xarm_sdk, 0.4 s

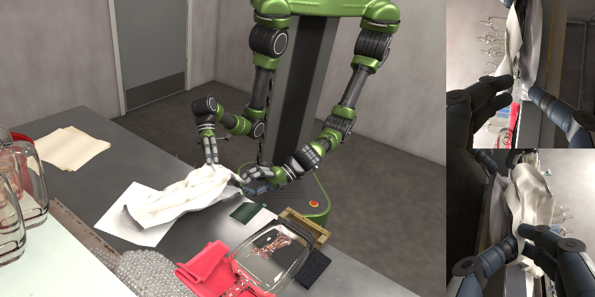R 498 -465 786, 99 5 -12, 12 -6 99, 0, tips 0 -5 146, 12 5 147, -12 4 147. L 581 -364 760, 33 -94 10, 3 -9 -100, 16, tips 0 17 146, 12 -16 147, -12 -16 147. Camera 1350 -570 1403, -83 13 -55, 11 99 7
right.set_servo_cartesian([498.4, -464.9, 786.3, 96.7, -3.7, 92.5])
right.set_gripper_position(0)
right.move_thumb(0.0, -5.5, 146.1)
right.move_index(11.5, 5.3, 147.5)
right.move_middle(-11.5, 3.8, 147.5)
left.set_servo_cartesian([580.5, -364.1, 760.0, -84.4, -0.2, -160.9])
left.set_gripper_position(108)
left.move_thumb(0.0, 17.1, 145.7)
left.move_index(11.5, -15.9, 146.6)
left.move_middle(-11.5, -16.1, 146.7)

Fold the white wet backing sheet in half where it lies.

right.set_servo_cartesian([498.5, -465.0, 786.2, 96.7, -3.7, 92.5])
right.move_thumb(0.0, 11.6, 136.9)
right.move_index(11.5, -8.4, 141.0)
right.move_middle(-11.5, -9.8, 141.0)
left.set_servo_cartesian([572.7, -342.3, 761.7, -84.3, -0.2, -161.0])
left.set_gripper_position(101)
left.move_thumb(0.0, 16.8, 146.1)
left.move_index(11.5, -16.2, 147.0)
left.move_middle(-11.5, -16.0, 146.7)
